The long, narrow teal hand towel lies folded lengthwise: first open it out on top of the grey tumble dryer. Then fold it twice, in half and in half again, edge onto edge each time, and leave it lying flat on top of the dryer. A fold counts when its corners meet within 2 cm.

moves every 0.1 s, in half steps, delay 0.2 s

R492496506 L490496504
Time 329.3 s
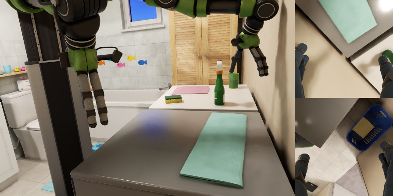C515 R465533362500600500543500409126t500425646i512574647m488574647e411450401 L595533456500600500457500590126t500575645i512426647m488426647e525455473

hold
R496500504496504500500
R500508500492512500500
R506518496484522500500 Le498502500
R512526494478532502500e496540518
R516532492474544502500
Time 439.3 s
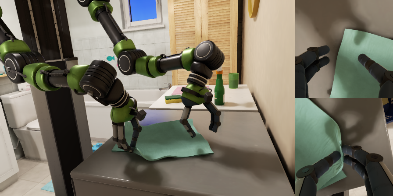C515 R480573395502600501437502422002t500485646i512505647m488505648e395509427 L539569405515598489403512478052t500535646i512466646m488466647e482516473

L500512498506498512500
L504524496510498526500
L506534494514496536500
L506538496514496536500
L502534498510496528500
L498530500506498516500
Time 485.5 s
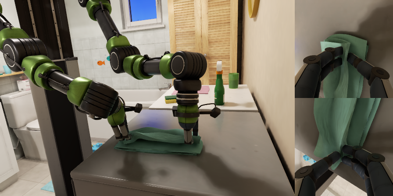C515 R475572413514589544502544410002t500485645i512505646m488503646e402498420 L528573401513587548470549418003t500512646i512493648m488492647e476512460

R492500500498500498500 L494500500
R490504500496500498500 L492500498
R490506498494500500500 L488502496
R490506496492500500500 L488502496
R492504498
hold
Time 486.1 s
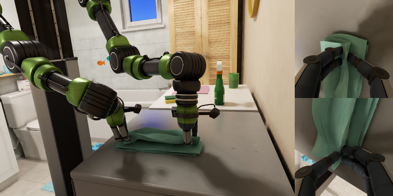C515 R475572413514590542502542409002t500485645i512505646m488503646e401500420 L527573400514587548470549418003t500512646i512493648m488492647e476512460

hold
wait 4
R494496502
hold
hold
hold
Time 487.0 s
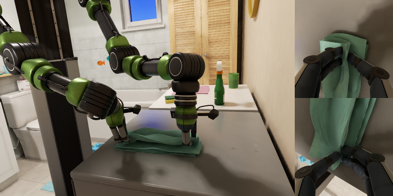C515 R474573412514590540502540409002t500485645i512505646m488503646e400501421 L527573400513587548470549418003t500512646i512493648m488492647e475512460

R496498502
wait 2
R496498502t500503498i500499499m500498498 Lt500493497i500505497m500505498
Rt500494500i500511501m500512501 Lt500505499i500492499m500492500
Rt500483501i500525501m500527501 Lt500519500i500477500m500479500
Rt500479502m500531501 Lt500523500i500478500m500475500
Rt500484501i500521500m500522500 Lt500520500i500478500m500478500
Rm500513499 Lt500510499
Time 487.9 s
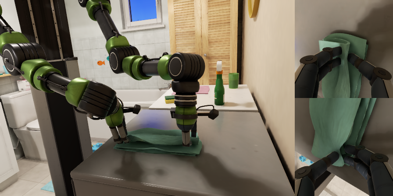C515 R474573412514590540502540409016t500480645i512514647m488512647e399502421 L527573400514587548470549418014t500517646i512486647m488486647e475512460

Li500493499
Ri500503500
hold
hold
R494494496498502502500 L494494494496500502500
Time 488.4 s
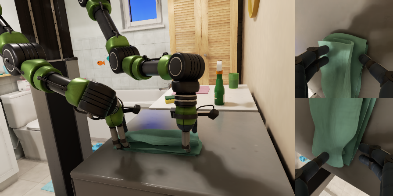C515 R474573412514590540502540409054t500464646i512535647m488536647e399502421 L527573400514587548470549418055t500537645i512465647m488464647e475512460

R492490484496506506500 L492488480486500504500
R488484472490508510500 L488480468474500506500
R488476468484512514500 L486474462466500508500
R488472470476514516500 L486470464464500510500
R490470476468514516500 L488466468466500510500
R492464484464516514500 L490462476468500508500
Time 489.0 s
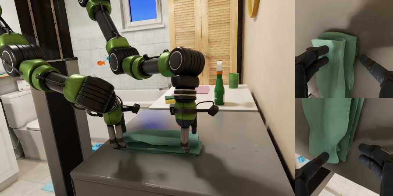C515 R473571408511593535496535407054t500464646i512535647m488536647e398503421 L525571395510593536469538413055t500537645i512465646m488464647e475513461

R494458492462520512500 L494456486468500508500
R500446504466524512500 L498448498466500508500
R508436516472528510500 L500438512468500510500
R512442520482526508500 L502444518474500508500
R508460516 L500460514
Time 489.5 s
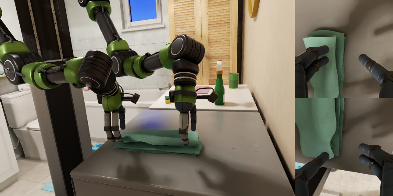C515 R472564405504599512481512402054t500464646i512535647m488536647e394510428 L524563391504599515467515407055t500537645i512465646m488464647e475516466

L500480508492500502500
hold
hold
hold
hold
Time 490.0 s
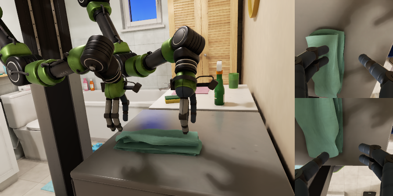C515 R474557407502600506472506404054t500464646i512535647m488536647e393512431 L525557393501600505467505406055t500537645i512465646m488464647e474518471

hold
hold
R498500502
L496498500
hold
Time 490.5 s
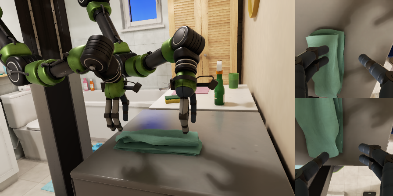C515 R474557407502600506472506404054t500464646i512535647m488536647e393512431 L525557393501600505467505406055t500537645i512465646m488464647e474518471

R498498500498500500500
hold
hold
hold
R504500528496504498500t500504500i500496500m500496500 L494500528498500504500t500496500i500504500m500505499
R513502556494506496500t500512500i500488500m500488500 L489502556496500508500t500488500i500512500m500513499
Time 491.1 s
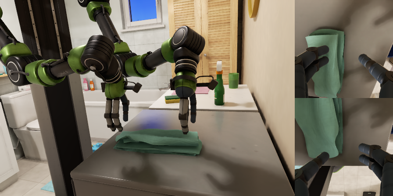C515 R474558407502600505472505404054t500464646i512535647m488536647e394511431 L524557393501600505467505406055t500537645i512465646m488464647e474518471

R517506582490508492500t500512500i500488500m500488500 L483504580496500512500t500488500m500512500
R519508590490508492500t500513500i500487500m500488500 L479506590494500512500t500488500i500512500m500512500
R517512588492506492500t500512500i500487500m500488500 L477510588496500512500t500488500i500512500m500512500
R517514578494504492500t500502499i500498499m500499499 L475514582498500510500t500498500i500502500m500502500
R513520570496502492500t500506498i500495498m500495499 L473518574500500508500t500495498i500504499m500504499
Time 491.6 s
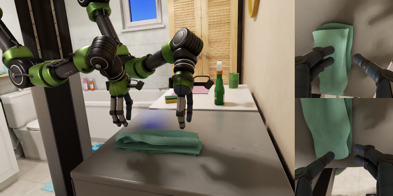C515 R477558416504600501469502405031t500476646i512524647m488524647e391515437 L523558402496600503467502406032t500525645i512476647m488476647e472522478

R513522564498502492500t500504500i500496500m500495500 L473522568502500508500t500496500i500505500m500504500
R509528560498500494500t500504500i500496500m500497500 L471526564t500496499i500503499m500503499
R509530556498500494500t500505499i500495499m500496499 L473530562502500506500t500495499i500504499m500504499
R506536548498500494500t500499500i500499500m500500501 L477536552502500504500t500501500i500500501m500499500
R504540536t500503499i500498499m500498499 L482542540502500504500t500498500i500502500m500502500
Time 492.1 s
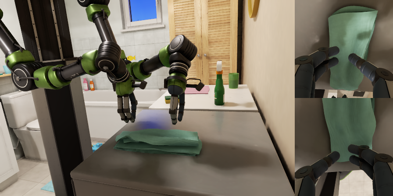C515 R480562430509600497467500406014t500484645i512515646m488516646e388519445 L518562417490600502467499406016t500517645i512484646m488484646e466527488

R502542522500500496500t500499501i500501501m500499501 L488542524t500500501i500501501m500501501
R500540510t500501500i500499500m500499500 L492540512t500499500i500501499m500501500
R498538504t500504499i500497499m500497499 L496538504t500500501i500501500m500501501
R496536502t500499500i500500501m500499500 L498536502t500498500i500502500m500501500
R496532504t500498501i500501501 L502532500t500501500i500499500m500499500
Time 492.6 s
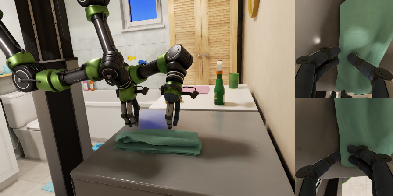C515 R482570437511599496467500406011t500486645i512514646m488515646e387520448 L515570424488599503467499406012t500515645i512486646m488485646e461529493

R494526504i500502501 L510526500500500498500i500500501m500501500
R492516506500500502500 L522518496t500503501
R490508506 L534510494500500496500t500503502
R488502506502500504500 L542502492498500496500
R486500506 L546500492498500494500i500500499
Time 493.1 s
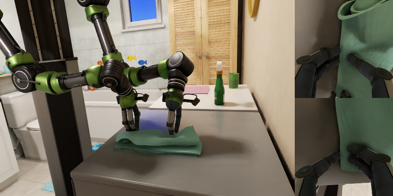C515 R481576437512599496467501406012t500485645i512514647m488514646e386521448 L516576424488599503467499406011t500514644i512486647m488486647e462529493

R486498506502500504500 L548498492498500494500
R486498506 L546498490m500499500
R486498506 L546498490498500494500
R486498506500500504500 L546498488
R484500506 L546498488498500494500
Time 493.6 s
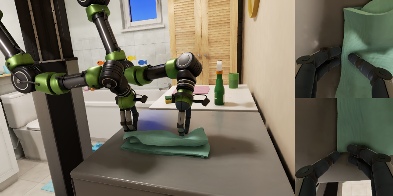C515 R479577438509600498467501406012t500485646i512514647m488514646e385521448 L525577422491600503466499406013t500516646i512486646m488486647e467527489

R482498504 L544496484t500499500
R482488502502500502500 L538488482
R482476496 L530474478
R484456490 L520456478500500498500t500499499
R488442482 L510438478
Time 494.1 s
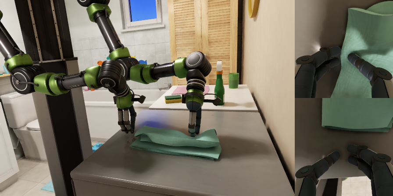C515 R476577439507600498467500406012t500485646i512514647m488514646e383522449 L535576419494600502466499406013t500516646i512486646m488486647e474524486

R500432462 L492432472
R511430442 L478430464500500500500
R523436422 L460438456500500502500t500501500
R529448416 L454448454
R523464436 L460464466502500502500
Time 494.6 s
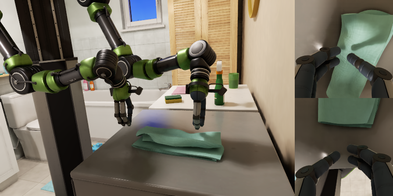C515 R475566434507600498467501406012t500485646i512514647m488514646e384521447 L536566414494600502466500406012t500514645i512486646m488486647e477522482

hold
L488490494
R498496498
hold
hold
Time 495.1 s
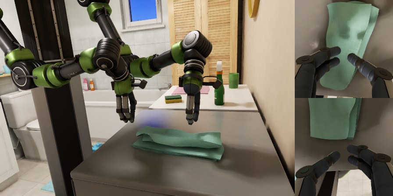C515 R480560423507600499467501406012t500485646i512514647m488514646e391517441 L530560408493600503466500406012t500515645i512486646m488486647e476521479

hold
hold
R498498500 L498498500
R498498500
L498498500
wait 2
R508500490510506498500t500492500i500508500m500509500 L506498478510506492500t500509500i500491500m500491500
R518500482522512496500t500486500i500514500m500514500 L514500458522512484500t500514500i500486500m500486500
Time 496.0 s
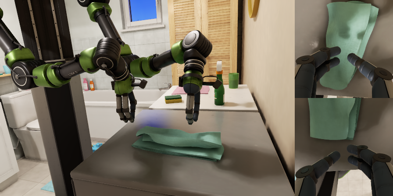C515 R480560423507600498467501406012t500485646i512514647m488514646e391516441 L530560408493600503466500406012t500515645i512486646m488486647e476521479

R526504474532516494500 L521502442534518476500
R530508472538516494500 L525506436540520474500
R530512472540514492500 L527510440542518472500m500497500
R528516476540512490500 L525514444542516474500
R524526480538508488500 L524524456540510476500
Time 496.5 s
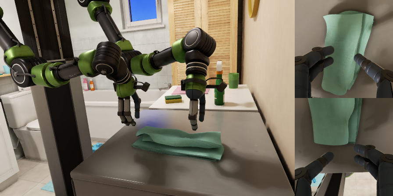C515 R483560420509599512461514409038t500472646i512527647m488527646e394513436 L534560401504598517460517410038t500528645i512473646m488473647e479516469

R522534482536504486500 L520532464538506478500
R516546486530502486500 L518544476534504480500
R512548490526502488500 L514548484528502484500
R504538496 L508536494
L502520500
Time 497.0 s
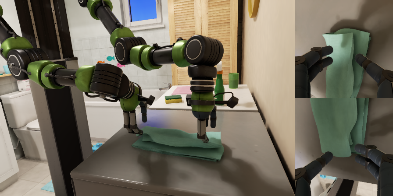C515 R489566416518592536459540418040t500471646i512528647m488528646e399505427 L539566392520588542459547421040t500529645i512472646m488472647e483502453

hold
R496500504500500498500
hold
hold
L496498500
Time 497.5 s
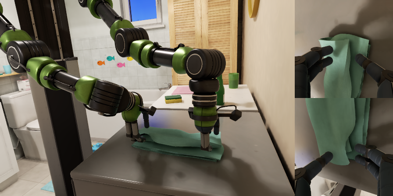C515 R490571415521588542459547422040t500471646i512528647m488528646e402500423 L541571391524584548461554425040t500529645i512472646m488472647e485496447

hold
hold
hold
hold
R494496504 L496496504
R494494504 L494494506
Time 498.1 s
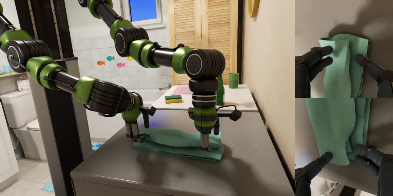C515 R490571415521588542460547421040t500471646i512528647m488528646e403500423 L541571391524584548461554425040t500529645i512472646m488472647e485496447

hold
hold
L496496504
hold
hold
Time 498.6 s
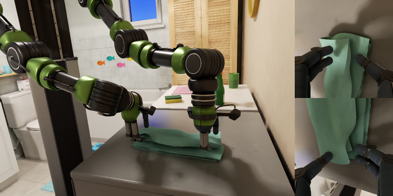C515 R490571416521588542460547421040t500471646i512528647m488528646e402501423 L540570392524584548461554425040t500529645i512472646m488472647e485497448

R496506504496502494500t500505500i500495500m500495500 L500506502t500496500i500504500m500505500
R494512508492504490500 L502514502
R494516512488504484500t500505500i500495500 L504518504t500496500i500504500m500505500
R494512514488504482500t500505500i500495500m500495500 L504516508t500496500i500504500m500505500
R498508514t500505500i500495500m500495500 L504512514t500496500i500504500m500505500
R500504514t500505500i500495500 L504508518t500496500i500504500m500505500
R502502514t500505500i500495500m500495500 L504504520t500496500i500504500m500505500
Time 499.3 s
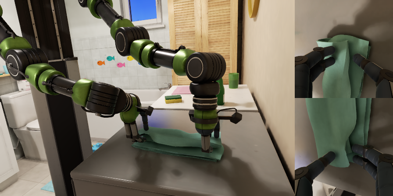C515 R490573417528589537461545420029t500476646i512523647m488523646e397507427 L541573392524584548461554425031t500525645i512476646m488477647e486495447

R504502514t500505500i500495500m500496500 L504504520t500496500i500504500m500505500
R504502514t500505500i500495500m500496500 L504502518t500496500i500504500m500505500
R502502512t500505500i500495500m500495500 L504502514t500496500i500504500m500505500
R500502510t500505500i500495500 Lt500496500i500504500m500505500
R498502506t500506500i500495500m500495500 L498502508t500496501i500504501m500505500
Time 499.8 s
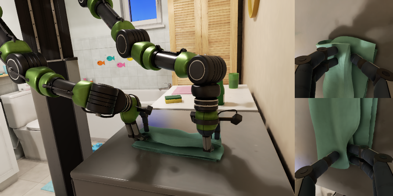C515 R491574419531588535462545419015t500484646i512515647m488516646e395509429 L543575395524584548461554425018t500519645i512482646m488485647e486497449

R498502502t500506500i500494500m500495500 L496502504t500496500i500504500m500506499
Rt500507500i500494500m500495500 Lt500495500i500505500m500506500
Rt500507499i500494499m500495500 Lt500494500i500505500m500506500
R496500500t500503499i500492499m500494500 L496498500i500505500m500506500
Ri500491498m500493499 Lt500498499i500506500m500507499
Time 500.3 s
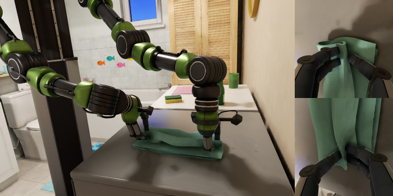C515 R491575420531588535462545419005t500489647i512510648m488512647e396509429 L543576396524584548461554425008t500514646i512487647m488491647e486498450

Rt500503498i500496499m500492499 Li500507499m500506498
Rm500492499 Li500507499m500504498
Rm500491499 Li500507499
Rt500508497i500494498m500495498 Li500507499
Rt500512495i500491496m500494496 Li500504498m500504498
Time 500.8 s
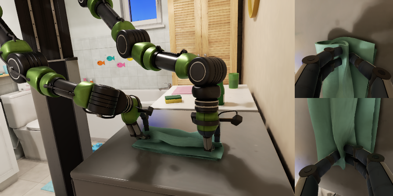C515 R491575420531588535462545419004t500486648i512508648m488508648e396509429 L543576396524584548461554425006t500515647i512492648m488493648e486497449

Rt500514494i500490496m500493495 Lt500492497i500506497m500507498
R498498500t500513495m500492496 Lt500489496i500507496m500508497
hold
hold
hold
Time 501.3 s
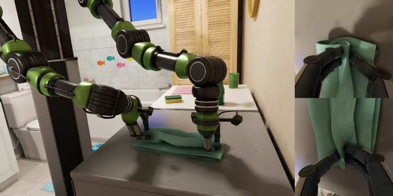C515 R491575420531588535462545419003t500487647i512507648m488508648e396509429 L543576396524584548461554425005t500515646i512494647m488493648e486497449

R498482504498500502500 L498480504498500500500
R500468506498500504500 L498462506494500502500
R502454512496500506500 L502450510488500506500
R504448518494500510500 L504444516484500508500
R508442528488500514500 L508440526480500510500
R514442538484500518500 L514438534474500512500
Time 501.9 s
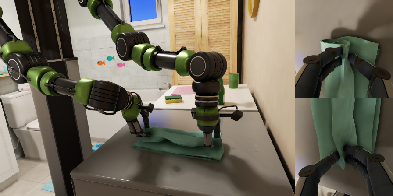C515 R492572420529589534461544419003t500487647i512507648m488508648e396510430 L543572396523586546461552424004t500514646i512494647m488493648e485500452

R518442548480500520500 L518440544470500516500
R523448554476500522500 L523446552468500516500
R525456556476500520500 L525454556468500516500
R525464556476500520500 L523464554468500516500
R525472556476500520500 L523472554468500516500
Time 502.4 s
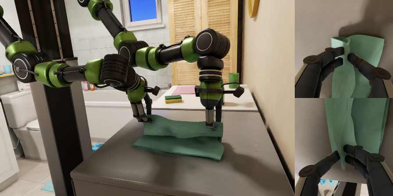C515 R495561427518595525457530415003t500487647i512508648m488508648e398510435 L547561402515594530457534417004t500515646i512494647m488494647e486508462

R523480554476498518500 L523480550468500516500
R516486540482498512500 L516486538476500512500
hold
R500494508496500502500
hold
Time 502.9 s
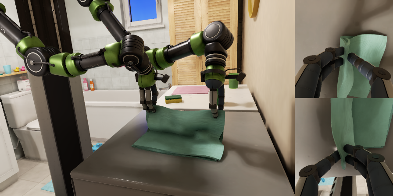C515 R500556437505599510455511411003t500488647i512508648m488508648e406505442 L551556411505599510454511412004t500515646i512494647m488494647e488513473

hold
hold
hold
hold
R498498502 L498498502
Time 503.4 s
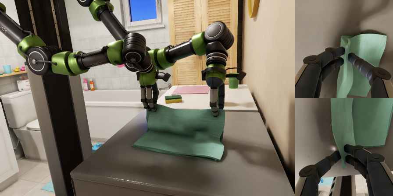C515 R500556438504600508455509411003t500488647i512508648m488509648e406505443 L552556412504600508454508412004t500515647i512494647m488494647e489513474

L500500500
hold
hold
hold
hold
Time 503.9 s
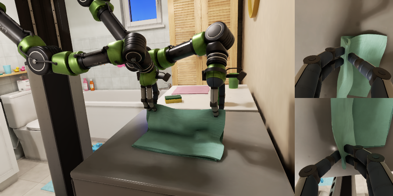C515 R500556438504600508455509411003t500488647i512508648m488509648e406505443 L552556412504600508454509412004t500515647i512494647m488494647e489513474

R486500480510498492500 L484498482510500494500
R474502458520496486500 L472500460522500490500
R463506438528494478500 L461504440530500484500
R459510430532492476500 L459510432536500482500
R459516432530492474500 L461516434536500482500
R461520438526492474500 L463520438536500482500
